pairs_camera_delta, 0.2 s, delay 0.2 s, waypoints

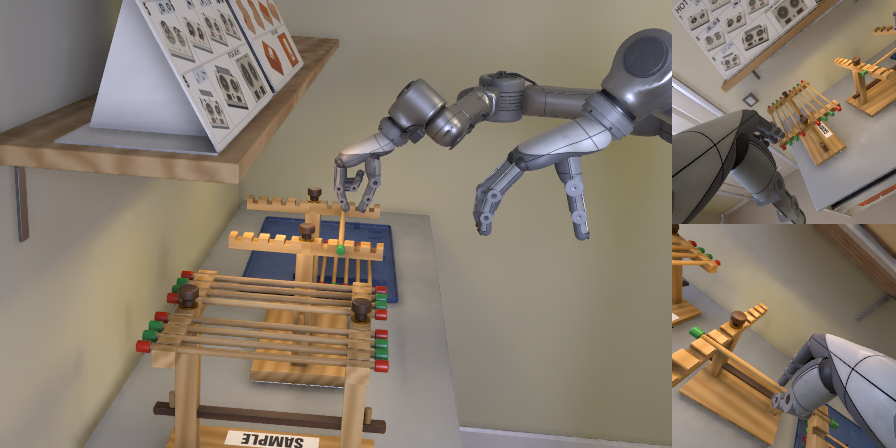R 36 -38 1545, -7 95 32, -100 -8 1, 4, tips 16 36 134, 17 66 136, 7 46 79, -11 43 71. L 249 1 998, -6 95 31, 100 8 -3, 104, tips 9 10 133, 25 -112 135, 6 -113 135, -11 -113 131. Base. Camera 755, 6 -95 -31

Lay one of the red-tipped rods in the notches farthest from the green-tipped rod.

R: position x=+46 y=-1 z=+27 rotation rx=-0.3 ry=+0.4 rz=+0.2 grip=-1 thumb thumb_x=+0 thumb_y=+0 thumb_z=+0 index index_x=+0 index_y=+1 index_z=+0 middle middle_x=+0 middle_y=+0 middle_z=+1 ring ring_x=+0 ring_y=+0 ring_z=+0 | L: position x=+1 y=-1 z=+1 rotation rx=-0.1 ry=-0.1 rz=+0.1 | base forward=+0 left=+0 turn_left=+0.0
